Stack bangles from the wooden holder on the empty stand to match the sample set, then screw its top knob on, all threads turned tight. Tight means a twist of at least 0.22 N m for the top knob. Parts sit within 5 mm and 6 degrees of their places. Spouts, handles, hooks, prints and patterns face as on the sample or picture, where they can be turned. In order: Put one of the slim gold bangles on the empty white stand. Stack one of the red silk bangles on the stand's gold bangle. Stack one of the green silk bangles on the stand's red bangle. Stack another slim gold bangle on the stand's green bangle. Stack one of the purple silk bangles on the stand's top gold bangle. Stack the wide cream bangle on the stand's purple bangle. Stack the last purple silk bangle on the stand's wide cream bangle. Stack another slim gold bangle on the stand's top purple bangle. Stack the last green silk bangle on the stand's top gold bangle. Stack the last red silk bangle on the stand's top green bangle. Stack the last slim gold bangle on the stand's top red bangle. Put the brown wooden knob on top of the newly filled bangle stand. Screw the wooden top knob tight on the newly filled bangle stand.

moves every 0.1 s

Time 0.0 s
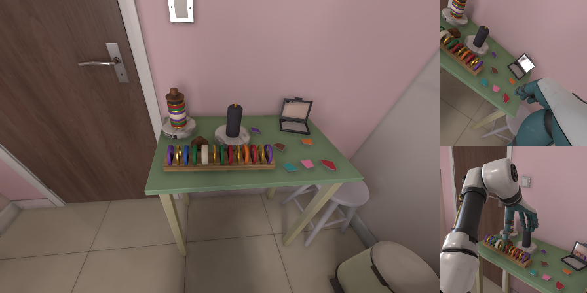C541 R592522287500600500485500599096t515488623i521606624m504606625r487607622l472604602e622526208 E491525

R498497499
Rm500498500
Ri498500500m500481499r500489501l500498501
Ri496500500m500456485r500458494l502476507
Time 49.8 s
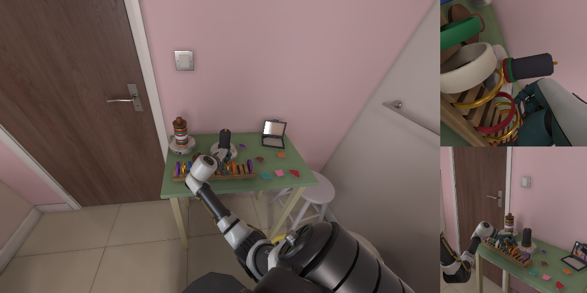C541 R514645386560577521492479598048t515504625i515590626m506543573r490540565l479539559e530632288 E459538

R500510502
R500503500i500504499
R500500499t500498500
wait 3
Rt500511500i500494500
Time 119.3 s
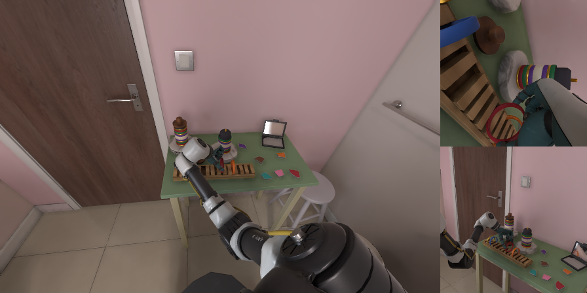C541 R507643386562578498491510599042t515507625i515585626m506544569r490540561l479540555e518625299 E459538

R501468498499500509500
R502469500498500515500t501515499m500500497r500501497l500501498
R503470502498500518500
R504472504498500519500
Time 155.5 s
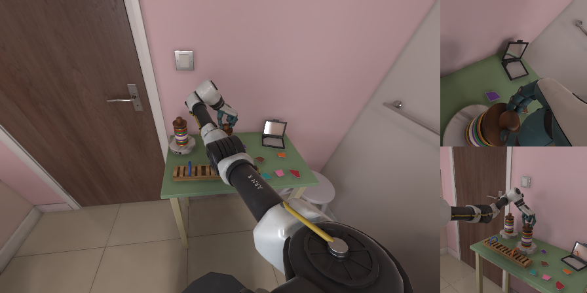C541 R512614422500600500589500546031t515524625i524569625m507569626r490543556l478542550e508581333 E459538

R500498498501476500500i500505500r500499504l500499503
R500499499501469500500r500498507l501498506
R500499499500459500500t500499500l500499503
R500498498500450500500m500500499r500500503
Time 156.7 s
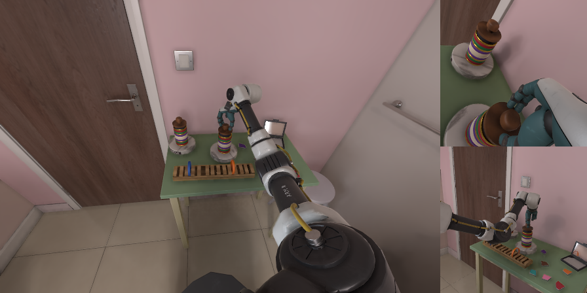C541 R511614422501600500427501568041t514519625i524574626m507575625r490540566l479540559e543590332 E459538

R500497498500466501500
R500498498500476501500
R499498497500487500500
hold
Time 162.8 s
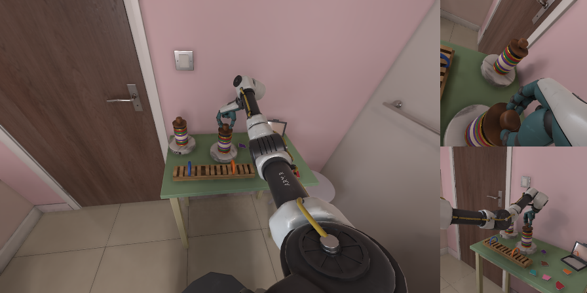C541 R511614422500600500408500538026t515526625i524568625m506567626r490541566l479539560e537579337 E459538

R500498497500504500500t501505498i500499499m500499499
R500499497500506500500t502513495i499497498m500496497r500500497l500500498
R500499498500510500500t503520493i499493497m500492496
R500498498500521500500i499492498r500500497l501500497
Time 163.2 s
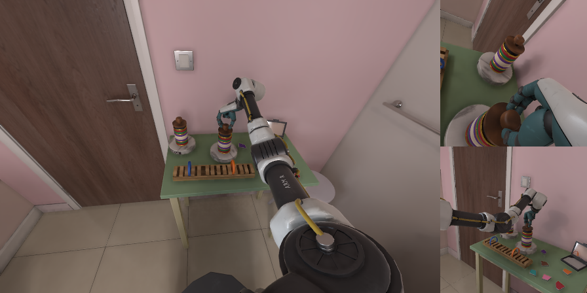C541 R512614422500600500411500546025t514528624i524567625m506567625r490541564l479539558e539583336 E459538

R500497498500533500500t503518495i499491498m500491497r500500497
R500497497501541500500r500500497l501501498
R499497498500547500500r500500497l500500498
R499498498500551500500r500500497l500500498
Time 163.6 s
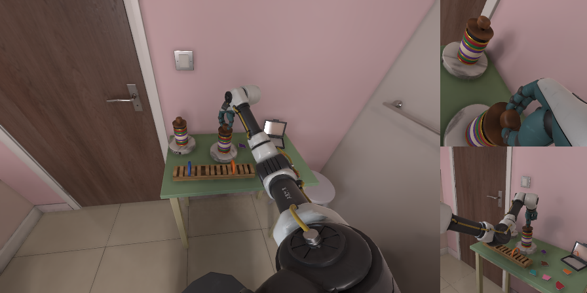C541 R512614422500600500448500585024t515528624i524567625m507567625r490541560l479540555e544595330 E459538

R499498498500553500500
R500497498500554500500r500501497l500501498
R500497499500554500500
R500498499499554499500
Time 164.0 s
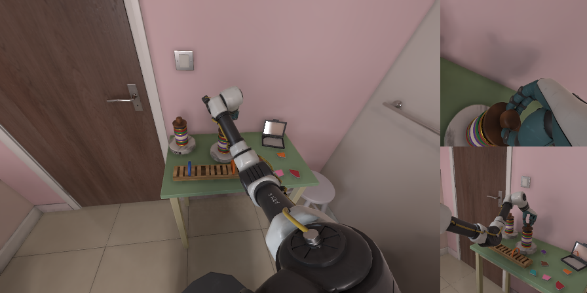C541 R512614422499600500520500598024t515527624i524567625m507567625r490541557l479540553e530599328 E459538

R500498498499554499500r499501499l500501499
R500497498500550499500
R500497498500540499500
R500497498500530499500
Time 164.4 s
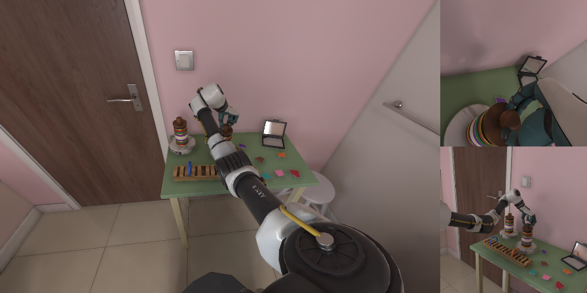C541 R512614422499600500574500568024t515527624i524567625m507567625r490542557l478541552e512589331 E459538

R501497498500526500500
R501497498500524500500
R501497498500515500500
hold
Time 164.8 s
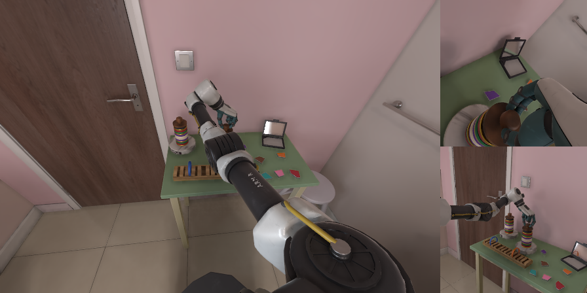C541 R512614422500600500593500537024t515527624i524567625m507567625r490542557l478541552e506576334 E459538

hold
Ri499493498m499492497r500501499l500501499
R501497498500501500500t501509498i499497499m500496499l500500499
R501497498500500500500t500499500i500501500m501500500r500499500l500499500
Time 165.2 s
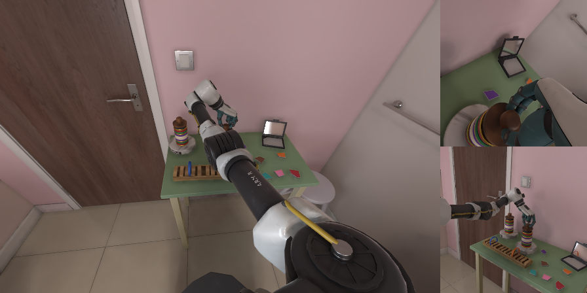C541 R512614422500600500594501535025t514526624i524567625m506567625r490543556l478542551e505575334 E459538

R501497498500492500500t500498500i500502500m500502500r500499501l500499501
R501498498500483500500t500496500i500504500m500504500
R500498497500477500500t500494500i500506500m500507500r500499502l501500501
R500498497500476500500m500505500l501500503
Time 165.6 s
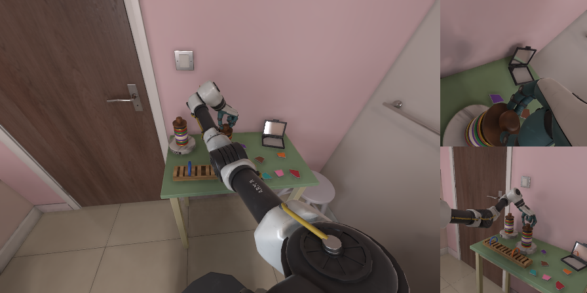C541 R512614422500600500585500553034t514522624i524571625m507571625r490541557l478541552e509585332 E459538

R500498498500470500500m500503500r500499506l501499503
R500498498500460500500t501499500r500499504l501497504
R500498498501452500500t501500500r500500503l501498503
R500498498501448501500r500500502l501499503
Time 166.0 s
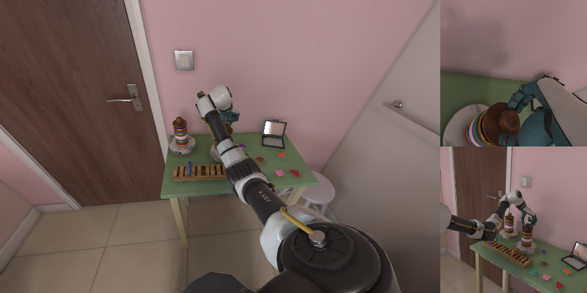C541 R512614422500600500538500593040t515519624i524574625m507574625r490540562l479538557e522597329 E459538

R500498499500446501500r500500502
R500498499500446500500r500500502
R499498499500447500500r500500502l500500501
R499497498500447501500
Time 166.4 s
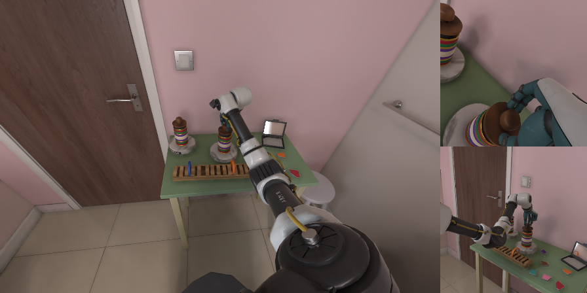C541 R511614422501600500464501593040t515519624i524574625m507574625r490540565l479538559e539598329 E459538

R500497499500449502500l500501501
R501497499500453501500
R501498499500457501500
R500498498500465501500
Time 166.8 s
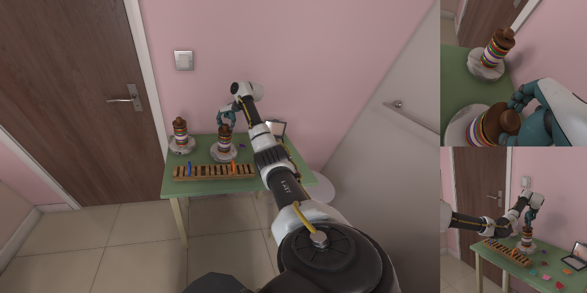C541 R512614422500600500415500552040t515519624i524574625m507574625r490540566l479539559e541587334 E459538

R499498498500476501500
R499498497500487500500
hold
hold
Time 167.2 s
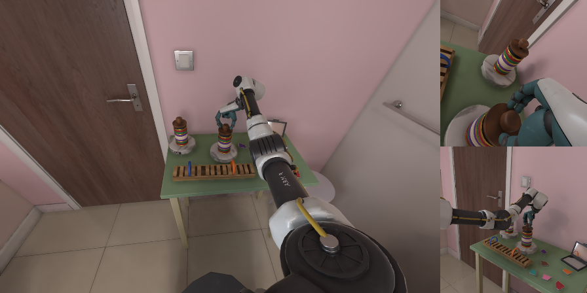C541 R511614422500600500407500537040t515519624i524574625m507574625r490540566l479539560e537579337 E459538

R501498498500500500500
hold
Rt500510500i500492500m500491500
R500498497500501500500t500512500i500489500m500488500
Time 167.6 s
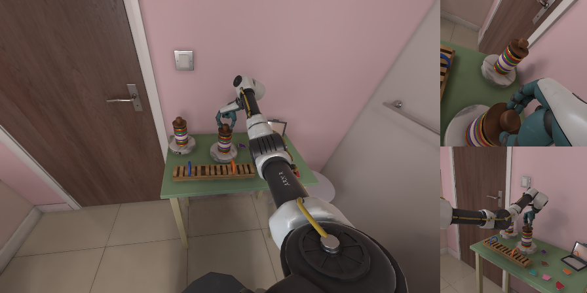C541 R511614422500600500407500537036t515521624i524572625m507572625r490540566l479539560e536579337 E459538

R500498497500502500500t500511500i500490500
R500498497501503500500t500503499i499501500m500499499
R500498497501504500500t501511496i499498498m499496497r500501498l500500498
R501498498500506500500t502519494i498494498m499493496r500500497
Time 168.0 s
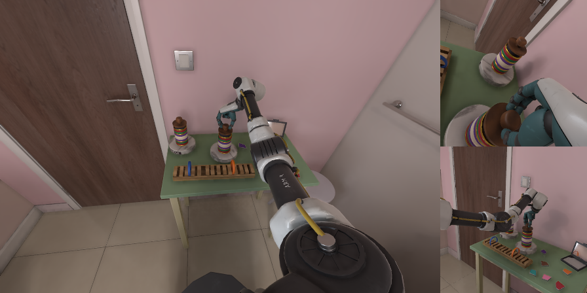C541 R512614422500600500409500542026t514527624i524567625m506568625r490540564l479539558e538581337 E459538

R500497498500513500500i499493498m499491496r500500497l501500497
R500497498500526500500i499492498m500491497r500500497
R500497498500536500500t502514496i499493498r500500497l501501498
R500497498500543500500t502512497i499494499m500493498r500500497l500500498
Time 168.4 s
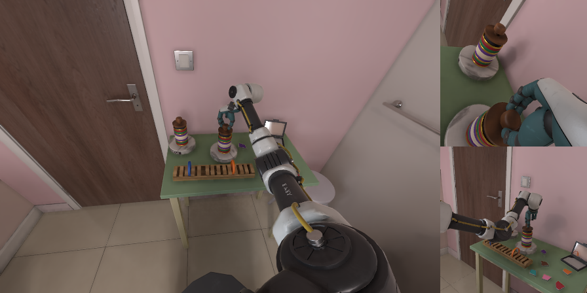C541 R512614422500600500426500567025t515528624i524567625m506567625r490540561l479540556e544590332 E459538

R500497498500548500500r500500497l500500498
R499497498500552500500l500500498
R500498498500553500500t501514496i499493498m500492497r500501498l500501498
R500498499500554499500t501512497i499494499m500493498r500501498l500501498
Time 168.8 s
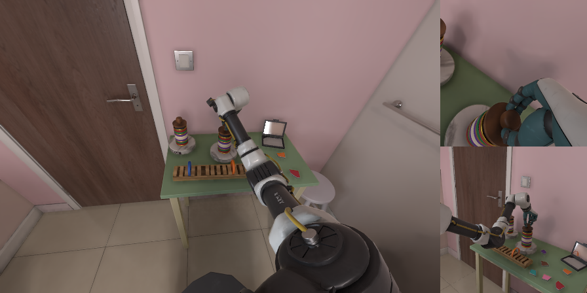C541 R511614422499600500497500600025t515527624i524567625m506567625r490541558l479540553e538599328 E459538

R500497499500554499500t501514496i499493498m500492497l500501498
R500497498500554499500t501513497i499494499m500494498r499501499
R501498498500554499500t502515496m500493497l500501499
R501497498500547499500t502517495i499493498m499492497r500501499
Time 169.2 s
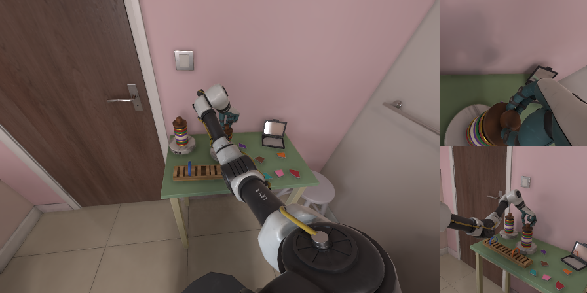C541 R512614422499600500560501580025t515527624i524567625m507567625r490541557l478541551e518595329 E459538

R501497498500536499500t502515496m499493498r500502499
R501497498500528499500t501513497i499495498m500494498
R501497498500526500500m500494498
R501497498500521500500
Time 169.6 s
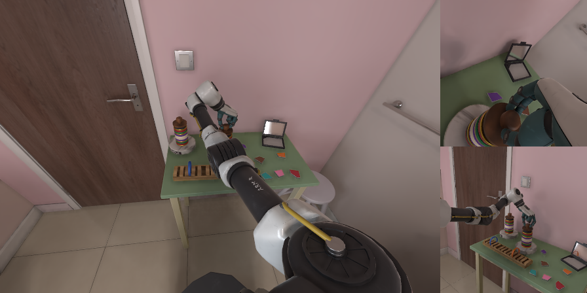C541 R512614422499600500591500542025t515527624i524566625m506567625r490543556l478542551e508582333 E459538

R501497497500512500500
hold
hold
R501497497500501500500t502511497m500495498
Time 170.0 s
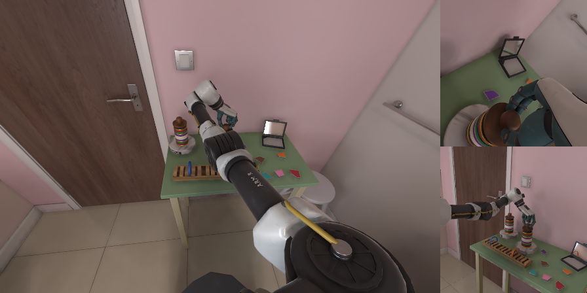C541 R512614422500600500593500536025t515527624i524567625m506567625r490543556l478542551e506576334 E459538

R501497497500500500500t501504499i500498499m500498499
R501497498500492500500t500499500i500501500m500501500
R501497498500483500500t500497500i500503500m500503500
R501498497500477500500t499496500i500505500m500505500
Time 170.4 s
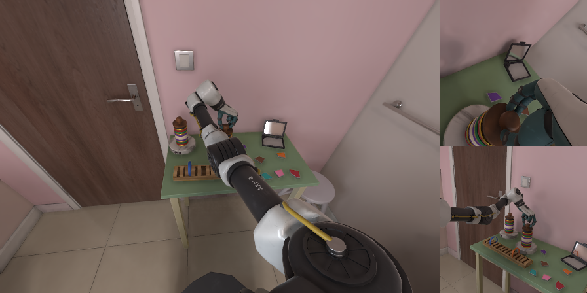C541 R512614422500600500587500549030t515524624i524569624m506569625r490543556l478542551e508581333 E459538

R500498497500475500500t500494500i500505501m500506500r500499502l500499501
R500499498500470500500t500496500r500498506l501498505
R500498499501461500500i499502500r500499504l500499504
R500499499501452500500r500497504l501498504
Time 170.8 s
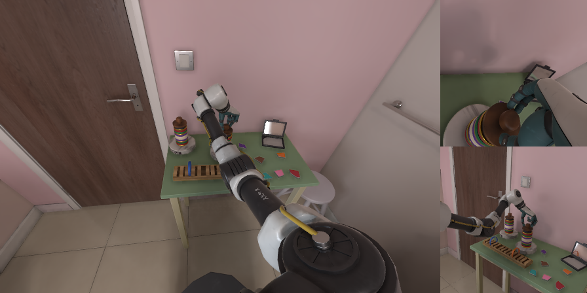C541 R512614422500600500554500584039t515519624i524573625m506574625r490541561l478540555e517594329 E459538

R500497498500447500500i500501500r500498504l501498503
R500497498500446501500l501499503
R500497498500446501500
R500498499500446501500r500500502
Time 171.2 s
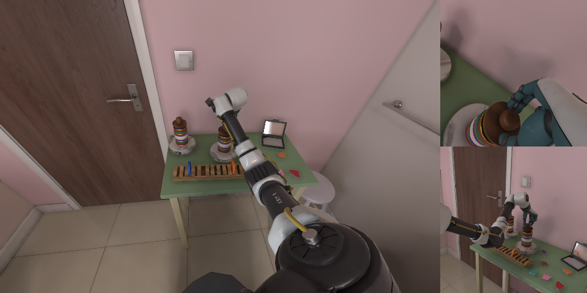C541 R512614422501600500481500598040t515519624i524574625m506574625r490539564l479539558e536599328 E459538

R499498499500448501500r500501502l500500501
R499498499500450501500
R500497499500453501500
R501497499500456501500
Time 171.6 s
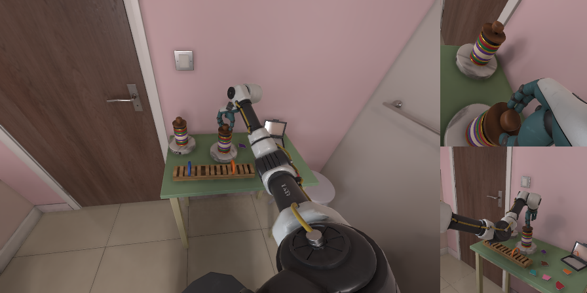C541 R511614422501600500423501564040t515519624i524574625m506574625r490540566l479539559e543591332 E459538

R500497498500465501500
R499498498500475501500
R499498498500487500500
R500498497500495500500
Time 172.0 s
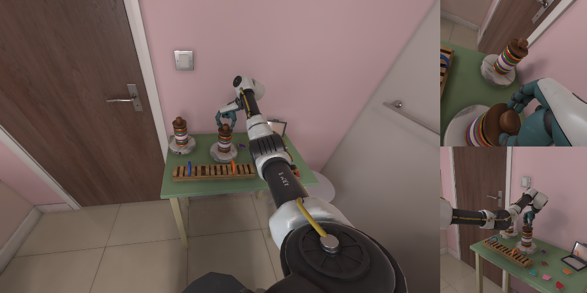C541 R511614422500600500407500538040t515519624i524574625m506574625r490540566l479539559e537579337 E459538

hold
hold
hold
Rt500510500i500491500m500491500
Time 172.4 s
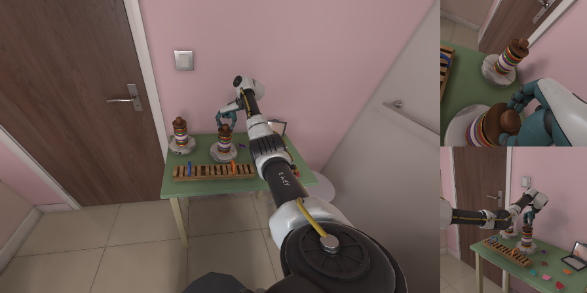C541 R512614422500600500407500537039t515519624i524574625m506574625r490540566l479539559e537579337 E459538

R500498498500502500500t500512500i500488500m500489500
R500498497500503500500t500505500i500495500m500495500
R500498497501504500500t501505498i499499499m500499499r500500499l500501500
R500498498501505500500t502513496i498496498m500496497r500500497l501501498
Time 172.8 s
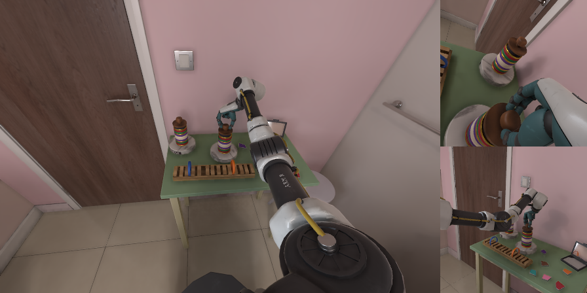C541 R512614422500600500409500541027t515526624i524567625m506568625r490540566l478539559e538581337 E459538

R500498498500509500500t502519494i498492497m499492496
R500497498500521500500r500500497l501500497
R500497498500534500500t502518495i499491498m500491498r500500497
R500497498500542500500r500500497l500500498
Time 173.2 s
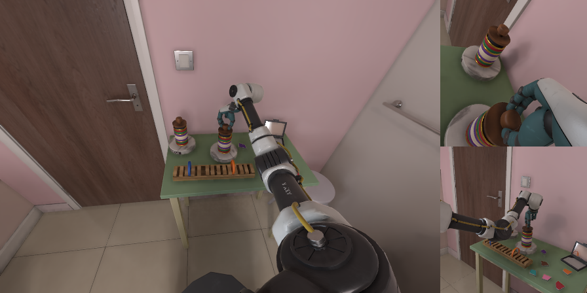C541 R512614422500600500428500570025t515528624i524567625m506567625r490540562l479539556e543589333 E459538

R500497498500547500500r500500497l500500498
R499498498500550500500r500500497l500501498
R499498498500552500500
R500498498500554500500m499491497r500501498l500501498
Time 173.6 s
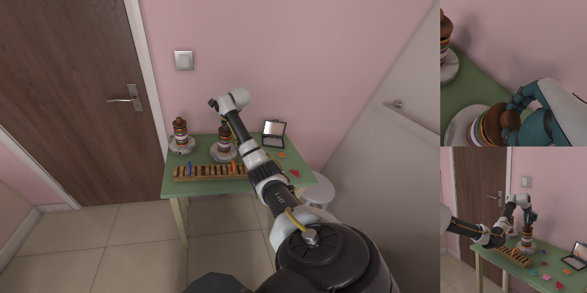C541 R511614422499600500491500600024t515528624i524567625m507567625r490540559l479540553e539599328 E459538

R500497499500555500500
R500498499500555499500
R501498498499554499500r499501498l500501499
R500498498500489500500
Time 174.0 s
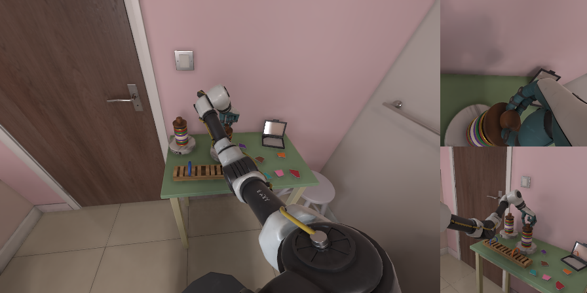C541 R512614422499600500558501581024t515528624i524567625m506567625r490541557l478541552e520596329 E459538

hold
Rr500502499
hold
Rt498518494i499490497m500493497
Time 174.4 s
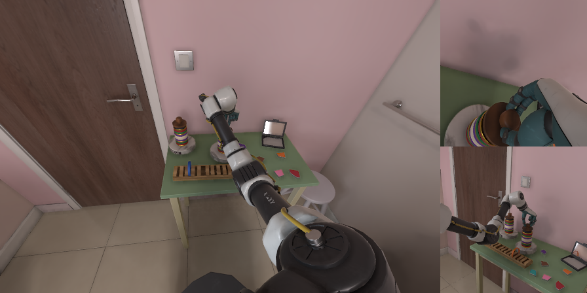C541 R511614422499600500529500596024t517528624i524567625m506566625r490543556l478542551e526599328 E459538

R500498498500503500500
R501498498500518500500
R501498498500533500500
R500498499499541500500
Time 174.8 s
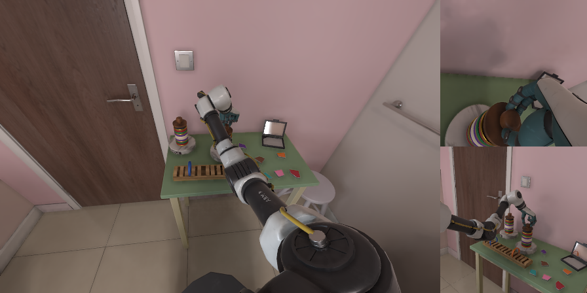C541 R511615422498600501557500582024t514528624i525567625m506566625r490543556l478542551e521597329 E459538

R501498498499541500500
R501497498500534500500
R501497498500529500500
R501498498500526500500
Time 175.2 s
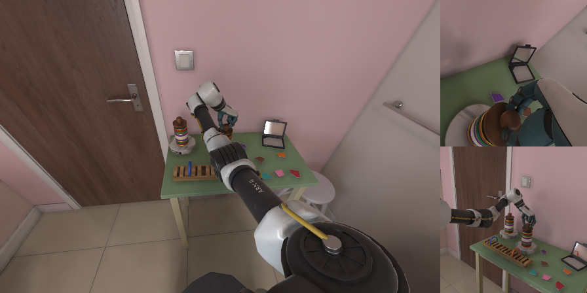C541 R512615422498600500588501547024t513527624i524566625m506566624r490543556l478542551e509585332 E459538

R501497497500518500500
R501497497
Rt503518495i498492498
R502497497500500500500
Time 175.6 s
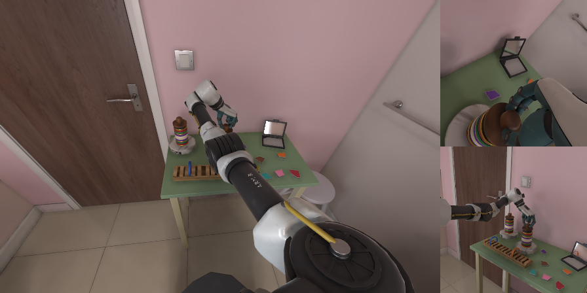C541 R512614422499600501593501537024t513527624i524566625m506566624r490543556l478542551e506577333 E459538

hold
hold
R500498497
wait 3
R501498497500501499500t501514496i499493498m500495498
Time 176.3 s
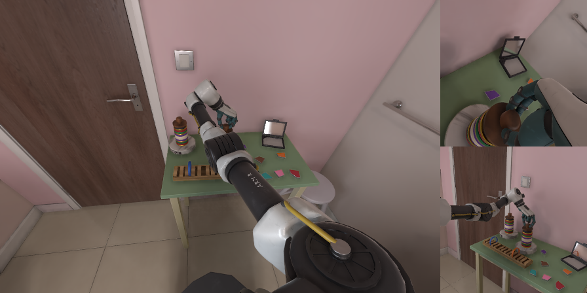C541 R511615422499600501593501536024t514527624i524566625m506566624r490543556l478542551e506577333 E459538

R501497498499500499500t500505499i500498499m500498499
R501498498499491499500t500499500i500501500m500501500
R502498498500482500500t500497500i500503500m500503500
R501498497500476500500t500495500i500505500m500505500
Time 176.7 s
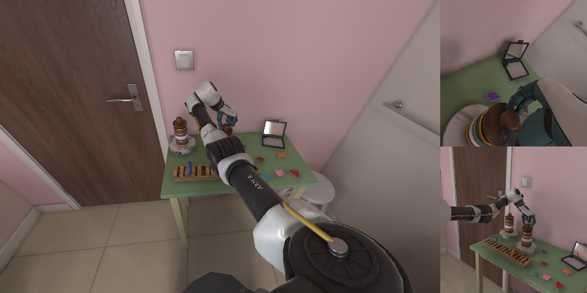C541 R512614422500600500589500546028t515524624i524568625m506568624r490543556l478542551e508581333 E459538

R500498498500475500500t500494500i500506500m500506500r500498504l501498502
R500498498500468500500i499504500l500499503
R500498499500459501500t500498500r500498507l500498506
R500498498500451501500m501501500r500500504
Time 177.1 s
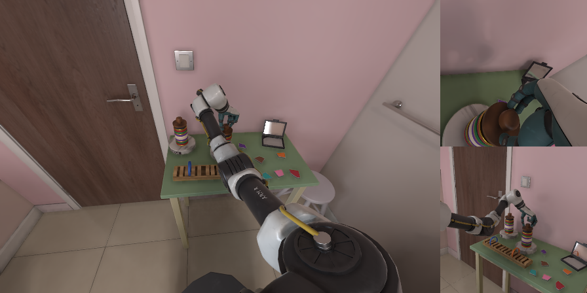C541 R512615422500600499559500580039t515519624i524574625m506573624r490541560l478540555e518595329 E459538

R500498499500448500500m501501500r500500504l500500503
R500498499500446500500m500501501l501500502
R499497499500446501500r500500502
R499497498500447501500
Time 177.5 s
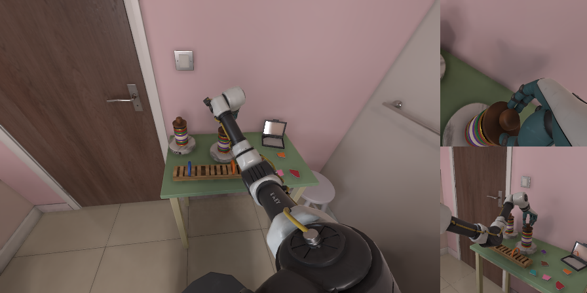C541 R512615422501600499489501599040t515519624i524574625m506575625r490541565l479539559e536599328 E459538

R500497498500448501500r500499501l500500501
R500498499500450501500r500499501
R500497499500453502500
R500497499499457501500
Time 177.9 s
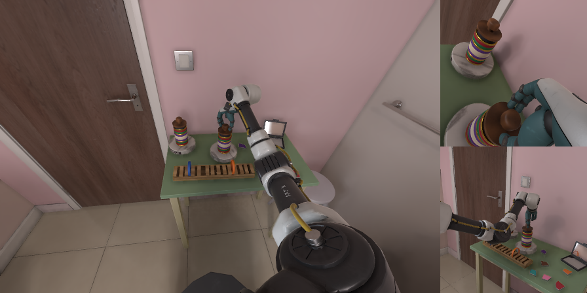C541 R511615422501600500427501568040t515519624i524574625m506575625r490540566l478539560e543590332 E459538

R500497499500466501500
R500497498500476501500
R501498497500487500500
hold
